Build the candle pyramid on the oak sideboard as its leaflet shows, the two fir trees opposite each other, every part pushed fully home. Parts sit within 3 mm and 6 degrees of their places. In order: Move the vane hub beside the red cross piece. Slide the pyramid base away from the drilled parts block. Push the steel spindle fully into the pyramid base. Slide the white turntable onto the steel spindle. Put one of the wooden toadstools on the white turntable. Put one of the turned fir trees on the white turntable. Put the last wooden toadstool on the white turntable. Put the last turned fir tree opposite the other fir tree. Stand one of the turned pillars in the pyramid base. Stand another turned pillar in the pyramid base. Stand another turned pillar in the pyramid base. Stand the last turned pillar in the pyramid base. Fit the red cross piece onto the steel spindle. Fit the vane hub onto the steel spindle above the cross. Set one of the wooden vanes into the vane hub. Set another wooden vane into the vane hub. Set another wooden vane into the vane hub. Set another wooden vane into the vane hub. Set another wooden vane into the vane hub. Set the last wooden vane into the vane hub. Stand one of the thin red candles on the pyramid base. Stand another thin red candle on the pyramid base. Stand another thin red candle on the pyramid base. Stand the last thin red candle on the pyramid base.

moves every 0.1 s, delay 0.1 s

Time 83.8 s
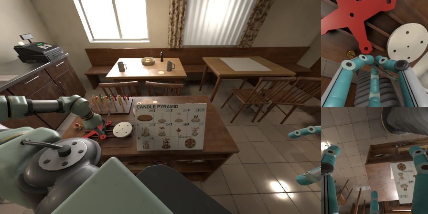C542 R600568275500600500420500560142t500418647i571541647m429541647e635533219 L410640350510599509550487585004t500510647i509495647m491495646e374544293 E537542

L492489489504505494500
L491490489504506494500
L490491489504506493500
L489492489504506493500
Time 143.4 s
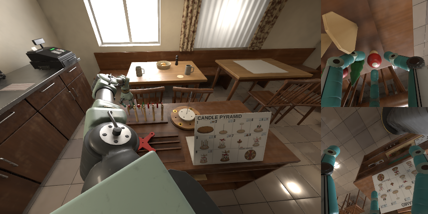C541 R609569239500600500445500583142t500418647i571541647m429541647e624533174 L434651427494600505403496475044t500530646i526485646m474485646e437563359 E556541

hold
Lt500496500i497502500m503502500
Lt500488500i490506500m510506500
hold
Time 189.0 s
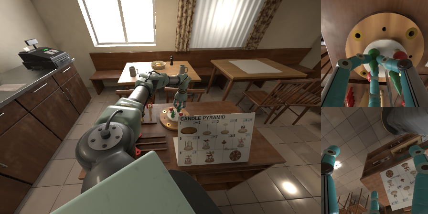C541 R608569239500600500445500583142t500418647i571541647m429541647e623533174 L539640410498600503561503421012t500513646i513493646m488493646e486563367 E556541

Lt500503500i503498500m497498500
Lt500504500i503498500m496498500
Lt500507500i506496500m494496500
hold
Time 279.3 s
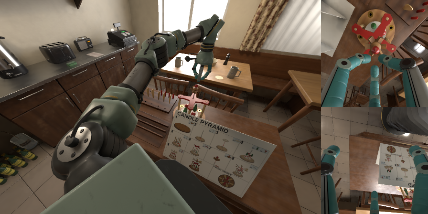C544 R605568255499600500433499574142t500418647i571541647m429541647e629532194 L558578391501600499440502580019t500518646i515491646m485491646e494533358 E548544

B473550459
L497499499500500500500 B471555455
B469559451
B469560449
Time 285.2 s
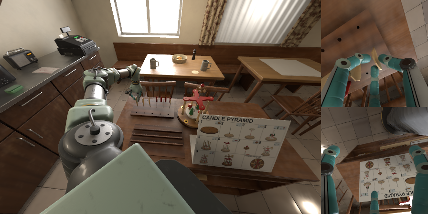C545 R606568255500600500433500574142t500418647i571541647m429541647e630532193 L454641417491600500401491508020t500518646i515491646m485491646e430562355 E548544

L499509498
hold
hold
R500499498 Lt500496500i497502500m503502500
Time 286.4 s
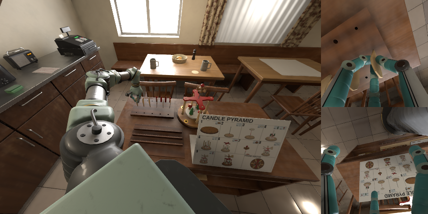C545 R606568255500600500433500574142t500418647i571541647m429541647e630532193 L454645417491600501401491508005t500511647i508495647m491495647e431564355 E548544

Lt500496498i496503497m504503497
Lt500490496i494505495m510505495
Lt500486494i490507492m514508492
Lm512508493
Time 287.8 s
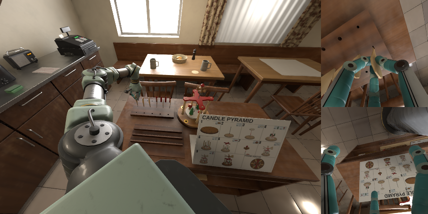C545 R606568255500600500433500574142t500418647i571541647m429541647e630532193 L454636418492600501401492507000t500510647i506496646m494495646e430561355 E548544

L508446514499492483500
L514447512498491481500
L521449509497491481500
L526451506497491480500
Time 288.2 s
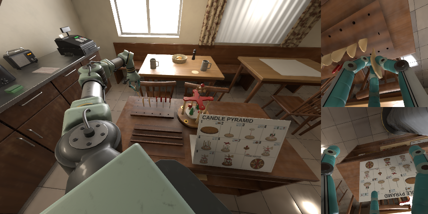C545 R606568255500600500433500574142t500418647i571541647m429541647e630532193 L458618423513599499401513498000t500510647i506496646m494495646e429557355 E548544

L533455503497491480500
L537458499496491480500
L543462494495491481500
L547466491495492481500
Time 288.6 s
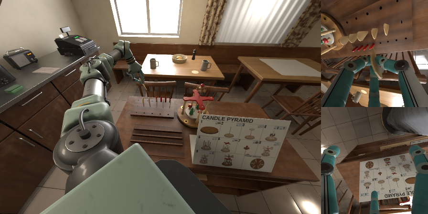C545 R606568255500600500433500574142t500418647i571541647m429541647e630532193 L470603424536593497408536486000t500510647i506496646m494495646e432553357 E548544

L551470488495492481500
L553473486494492480500
L554476483494492480500
L554480480493493480500
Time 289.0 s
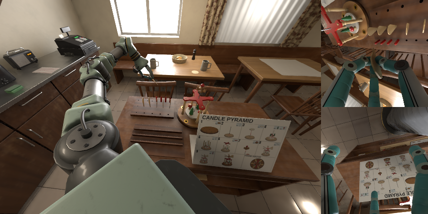C545 R606568255500600500433500574142t500418647i571541647m429541647e630532193 L489592420557582496420554474000t500510647i506496646m494495646e432554357 E548544

L554484477493493480500e493507497
L553489475492493480500
L551494473492494480500
L548499471491494480500
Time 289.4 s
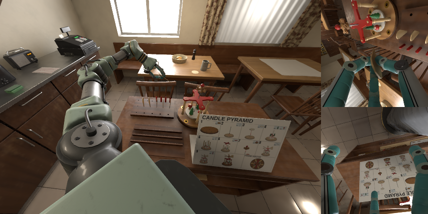C545 R606568255500600500433500574142t500418647i571541647m429541647e630532193 L509587413575566495438568462000t500510647i506496646m494495646e429556355 E548544

L544503470491495480500
L541507469491495480500
L537511468491496480500
L532515468491496481500
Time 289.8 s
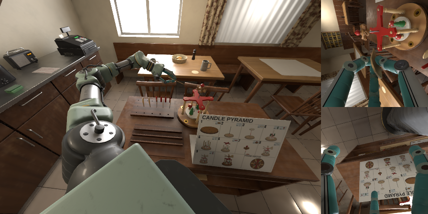C545 R606568255500600500433500574142t500418647i571541647m429541647e630532193 L525588403589545494458576451000t500510647i506496646m494495646e426560353 E548544

L528515474492497485500
L524513481495498489500
L517507489
L508503494499499497500
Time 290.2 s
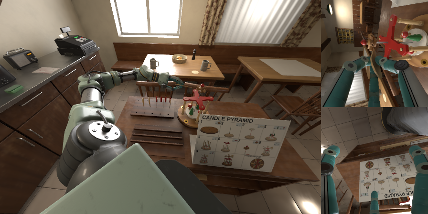C545 R606568255500600500433500574142t500418647i571541647m429541647e630532193 L535593395596529493473577442000t500510647i506496646m494495646e425565352 E548544

hold
hold
hold
hold
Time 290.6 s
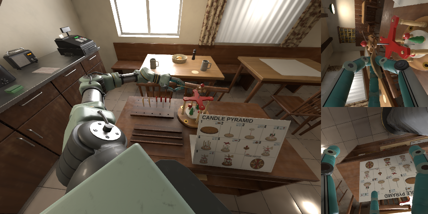C545 R606568255500600500433500574142t500418647i571541647m429541647e630532193 L536593394596527494474577442000t500510647i506496646m494495646e426567352 E548544

hold
L505498498499499500500
L509498497499498500500
L511498496
L509499497
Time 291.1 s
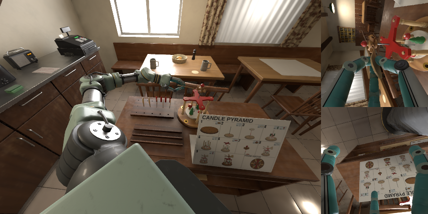C545 R606568255500600500433500574142t500418647i571541647m429541647e630532193 L538593394596527495475577441000t500510647i506496646m494495646e427567353 E548544

L506499498
L505500498
L505500498
L505500498
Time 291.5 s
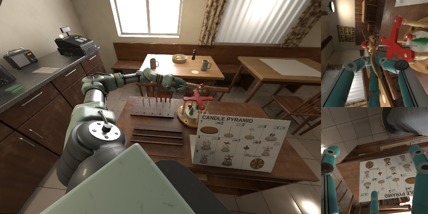C545 R606568255500600500433500574142t500418647i571541647m429541647e630532193 L540594394596527495475577441000t500510647i506496646m494495646e428568353 E548544

hold
hold
hold
L502498498
L505499498
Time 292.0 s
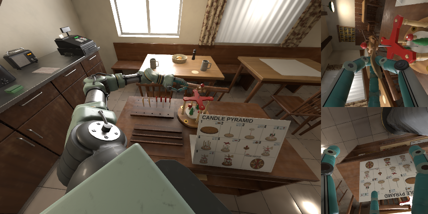C545 R606568255500600500433500574142t500418647i571541647m429541647e630532193 L542594394596527495475577441000t500510647i506496646m494495646e429568354 E548544

L507500498
L507500498
L506499499
L504499499t500492496i492506494m508506495
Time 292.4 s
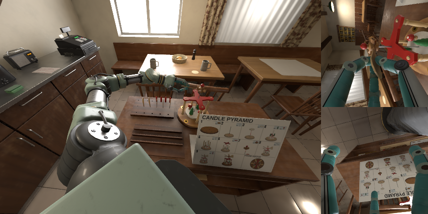C545 R606568255500600500433500574142t500418647i571541647m429541647e630532193 L544594394596527495475577441000t500510647i506496646m494495646e430569354 E548544

Lt500497499i497502499m503502499
Lt500501500i501500500m499500500
L500498498t500502500i502499500m498499500
Lt500503499i503499499m497499499
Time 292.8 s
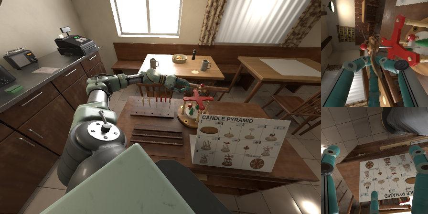C545 R606568255500600500433500574142t500418647i571541647m429541647e630532193 L545595394596527495475577441003t500511647i506495647m493495647e431570355 E548544

Lt500504499i504498499m496498499
Lt500507499i507496500m494497500
Lt500504500i506497501m494497501
hold
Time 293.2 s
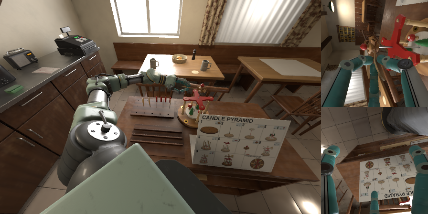C545 R606568255500600500433500574142t500418647i571541647m429541647e630532193 L545595394596527495475577441012t500516646i510493646m490493646e431570355 E548544

hold
Li501500500m499500500
L499499501500502500500
L498499503500505500500
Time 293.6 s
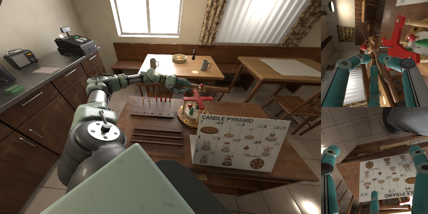C545 R606568255500600500433500574142t500418647i571541647m429541647e630532193 L545595394596527495475577441019t500518646i515491647m486491646e431570355 E548544

L499498507500508501500
L501498511501510503500
L503498514503510506500
L504498516505508509500
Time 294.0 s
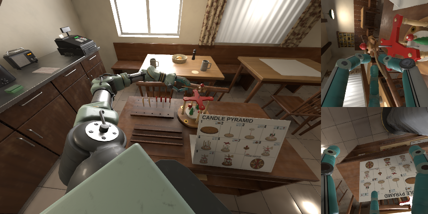C545 R606568255500600500433500574142t500418647i571541647m429541647e630532193 L545595397595529486468576444019t500518646i515491647m485491646e436571356 E548544

L506498516506507510500
L507498515507507510500
L509497514508507510500
L509497514509506509500
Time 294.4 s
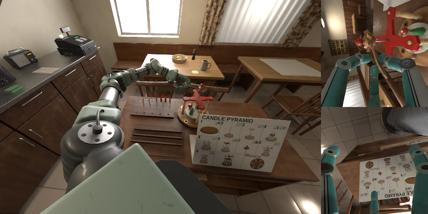C545 R606568255500600500433500574142t500418647i571541647m429541647e630532193 L546595403589541480455576453019t500518646i515491647m485491646e447569360 E548544

L511496514510506509500
L511497513510506508500
L513496512511507507500
L513497510511506506500
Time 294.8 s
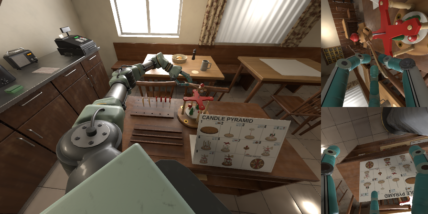C545 R606568255500600500433500574142t500418647i571541647m429541647e630532193 L550595408583552479444575466019t500518646i515491647m485491646e459564363 E548544

L513497508511506505500
L512497507510505504500
L509497504508504503500
L506497502505503502500
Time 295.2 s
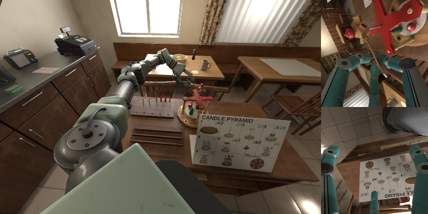C545 R606568255500600500433500574142t500418647i571541647m429541647e630532193 L554595412578559480437575480019t500518646i515491647m485491646e470560364 E548544

L503498499
hold
hold
hold
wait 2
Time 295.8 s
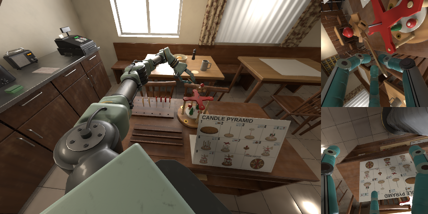C545 R606568255500600500433500574142t500418647i571541647m429541647e630532193 L556595413577561480436575483019t500518646i515491647m485491646e474559364 E548544

L499498496
hold
hold
L499498497501500500500
hold
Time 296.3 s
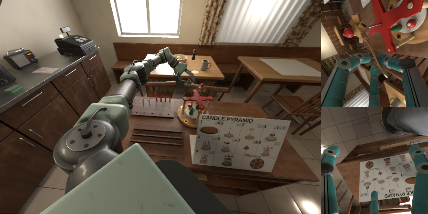C545 R606568255500600500433500574142t500418647i571541647m429541647e630532193 L556594413577561480436575483019t500518646i515491647m485491646e473559364 E548544

hold
L491492500
L482486502i501500500m499500500
L469482503501500502500
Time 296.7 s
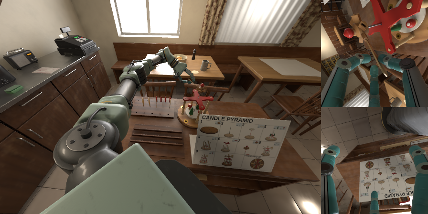C545 R606568255500600500433500574142t500418647i571541647m429541647e630532193 L554594413577561480436575484019t500518646i515491647m485491646e472559364 E548544

L460485502502500506500
L449495502504501511500
L443505502505502516500
L440514503506503519500
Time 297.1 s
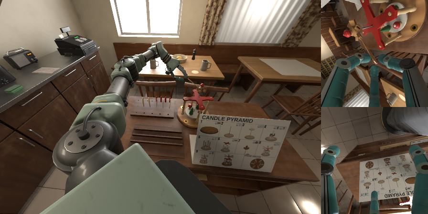C545 R606568255500600500433500574142t500418647i571541647m429541647e630532193 L539590415571568482430570487020t500518646i516491647m485491646e464555364 E548544

L441520504507503520500
L443524505507503520500
L444528506507503521500
L446530506507503521500
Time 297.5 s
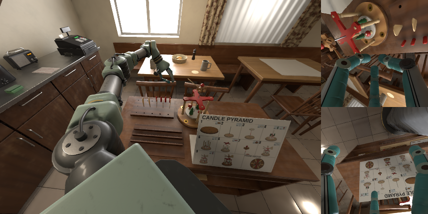C545 R606568255500600500433500574142t500418647i571541647m429541647e630532193 L518599417552584486415552494020t500518646i516491647m485491646e454552363 E548544

L447533505506504521500
L448535502506504521500
L448535500506504521500
L447535497506503521500
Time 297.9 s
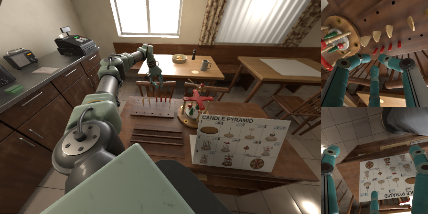C545 R606568255500600500433500574142t500418647i571541647m429541647e630532193 L499611420529595491404529502020t500518646i516491647m485491646e450552362 E548544

L447533494506503521500
L447531489506503521500
L449528486505503520500
L459526487504503515500
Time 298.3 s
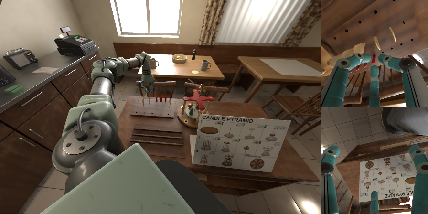C545 R606568255500600500433500574142t500418647i571541647m429541647e630532193 L479624418504600498400504507020t500518646i516491647m485491646e441554360 E548544

L472523490502502510500
L486514494501501505500
L494506496
hold
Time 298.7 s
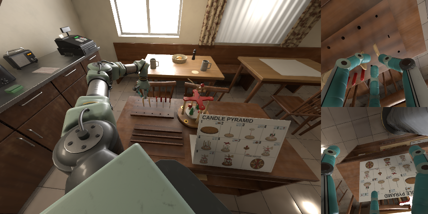C545 R606568255500600500433500574142t500418647i571541647m429541647e630532193 L469632416492600501401492509020t500518646i516491647m485491646e436556358 E548544

hold
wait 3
L500498499
L501498500
hold
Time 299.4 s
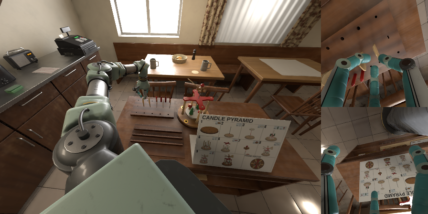C545 R606568255500600500433500574142t500418647i571541647m429541647e630532193 L469632416491600501401491509020t500518646i516491647m485491646e436556358 E548544

hold
hold
L498507499501500500500
L496516499501499501500
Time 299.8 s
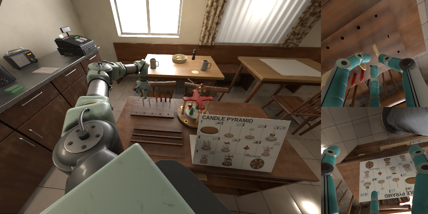C545 R606568255500600500433500574142t500418647i571541647m429541647e630532193 L469632416491600501401491509020t500518646i516491647m485491646e436556358 E548544

L495524499
L496526499
L497523499
L498517498
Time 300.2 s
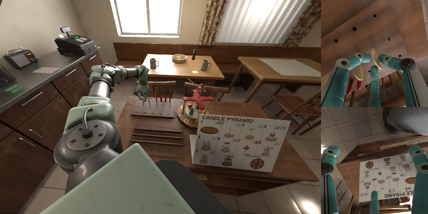C545 R606568255500600500433500574142t500418647i571541647m429541647e630532193 L468641416490600501401490508020t500518646i516491647m485491646e437559358 E548544

L499509498
hold
hold
Lt500496500i496502500m503502500
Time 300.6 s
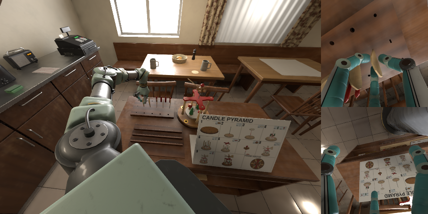C545 R606568255500600500433500574142t500418647i571541647m429541647e630532193 L467644416491600501401490508020t500518646i516491647m485491646e438561358 E548544

Lt500495500i495502500m504502500
Lt500495500i495502500m504502500
Lt500495500i495503500m504502500
Lt500495500i495503500m504502500
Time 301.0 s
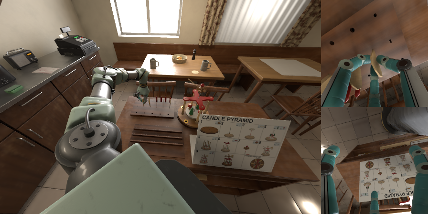C545 R606568255500600500433500574142t500418647i571541647m429541647e630532193 L467644416491600501401490508011t500513647i511493647m488493646e438561358 E548544

Lt500495500i495503500m504502500
Lt500501500i499501500m504503500
Lt500501499m505504499
Lm505504499
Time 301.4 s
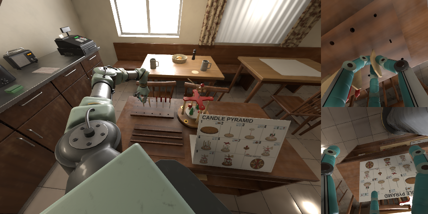C545 R606568255500600500433500574142t500418647i571541647m429541647e630532193 L467644416491600501401490508005t500511647i508494648m492494647e438561358 E548544

Lt500495498i496503497m502502498
Lt500491497i491506495m505503496
Lt500487495i486508492m509506493
Lm511507493
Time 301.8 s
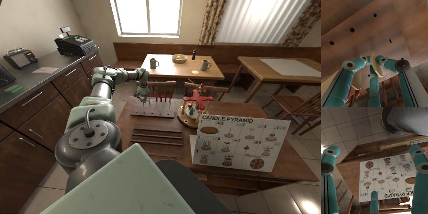C545 R606568255500600500433500574142t500418647i571541647m429541647e630532193 L467644416491600501401490508002t500510647i507495646m494495646e438561358 E548544

Li489509493m511508493
Li488508493
Li488508492
Lm511507493
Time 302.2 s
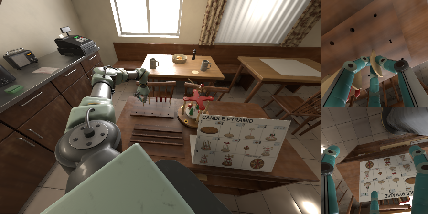C545 R606568255500600500433500574142t500418647i571541647m429541647e630532193 L467644416491600501401490508000t500510647i505495646m494496646e438561358 E548544

hold
L500497498
L500492498
L500484499
L500475500500500499500
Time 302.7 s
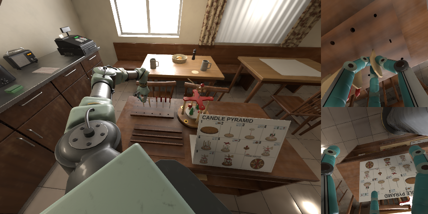C545 R606568255500600500433500574142t500418647i571541647m429541647e630532193 L467643416491600501401491508000t500510647i505495646m494496646e438561358 E548544

L501469502500499497500
L504470510500496492500
L506474518500493486500
L510476522499491482500
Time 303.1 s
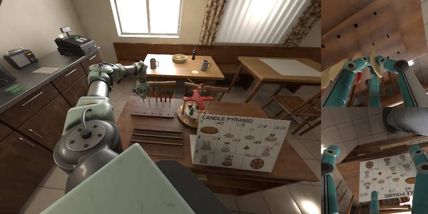C545 R606568255500600500433500574142t500418647i571541647m429541647e630532193 L468634419496600501400496505000t500510647i505495646m494496646e436558358 E548544

L513476520499490481500
L517475515498490480500
L519473510498490480500
L521471504497491480500
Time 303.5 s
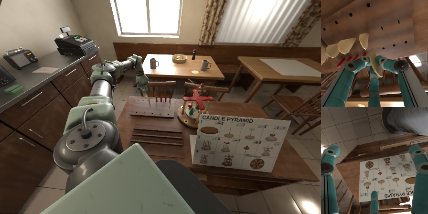C545 R606568255500600500433500574142t500418647i571541647m429541647e630532192 L474626426520598500402520493000t500510647i505495646m494496646e439557359 E548544

L524470499497491481500
L526470494496491481500
L529470490496491480500
L531470485495491480500
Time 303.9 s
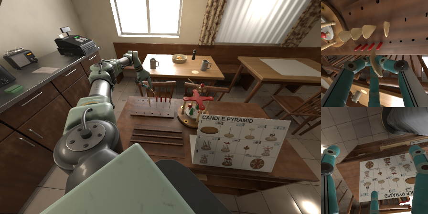C545 R606568255500600500433500574142t500418647i571541647m429541647e630532193 L483616426542591499411541481000t500510647i505495646m494496646e439557359 E548544

L534470482494492480500e485497495
L535470479493492480500
L536471477493492480500
L538473474493493480500
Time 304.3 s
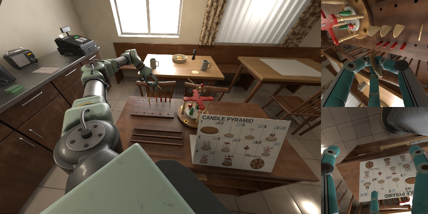C545 R606568255500600500433500574142t500418647i571541647m429541647e630532193 L496605420563578498426559469000t500510647i505495646m494496646e432556356 E548544

L538476472492493480500
L540478469492494480500
L541481468491494480500
L542485466491495480500
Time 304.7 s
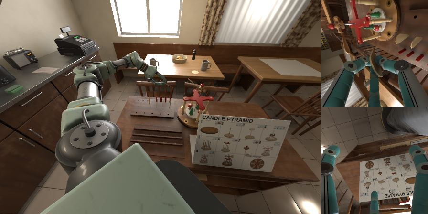C545 R606568255500600500433500574142t500418647i571541647m429541647e630532193 L510597411580561498445571457000t500510647i505495646m494496646e425556353 E548544

L542488465491495480500
L542493465491496480500
L541496466491496481500
L538500472492497485500
